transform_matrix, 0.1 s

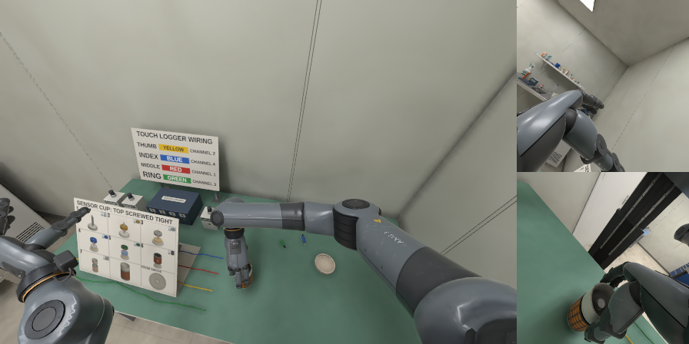R 417 6 102, 0 0 -100, -100 3 0, 76, tips 17 0 124, 28 93 125, 6 93 124, -13 40 66. L 429 387 469, 99 12 -3, 10 -92 -38, 96, tips 17 13 122, 29 -106 123, 6 -107 125, -18 -107 121. Base. Camera 134 -11 777, 75 -10 -65, -13 -99 0
right matrix: -0.035 -0.999 -0.001 0.417 -0.999 0.035 -0.004 0.006 0.004 0.001 -1.000 0.102; gripper: 0.076; thumb: 0.017 0.000 0.124; index: 0.028 0.093 0.125; middle: 0.006 0.093 0.124; ring: -0.013 0.040 0.066
left matrix: 0.076 0.098 0.992 0.429 -0.377 -0.918 0.119 0.387 0.923 -0.383 -0.033 0.469; gripper: 0.096; thumb: 0.017 0.013 0.122; index: 0.029 -0.106 0.123; middle: 0.006 -0.107 0.125; ring: -0.018 -0.107 0.121
base: 0.000 0.000 0.000

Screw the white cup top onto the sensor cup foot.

right matrix: -0.037 -0.999 -0.001 0.417 -0.999 0.037 -0.006 0.006 0.006 0.001 -1.000 0.102; gripper: 0.075; thumb: 0.017 0.001 0.124; index: 0.027 0.093 0.125; middle: 0.006 0.091 0.125; ring: -0.013 0.040 0.067
